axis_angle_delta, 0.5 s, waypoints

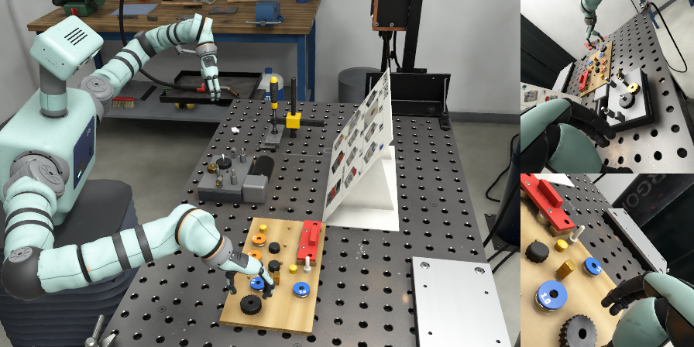R 583 -437 62, 0 0 -100, 99 -10 0, 53, tips 13 7 104, 18 72 106, 3 72 105. L 467 247 193, 0 0 -100, -36 93 0, 35, tips 13 -16 104, 18 -63 105, 3 -63 105. Camera 640 -1134 814, -2 83 -55, 100 -1 -5

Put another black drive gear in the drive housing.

right position: 0.0 0.0 -3.5; rotation: -0.19 0.98 0.00 0.6; gripper: 5.3; thumb: 0.0 0.0 0.0; index: 0.0 0.0 0.0; middle: 0.0 -0.1 0.0
left position: 0.0 0.0 0.0; gripper: 3.5; thumb: 0.0 0.0 0.0; index: 0.0 0.0 -0.1; middle: 0.0 0.0 0.0
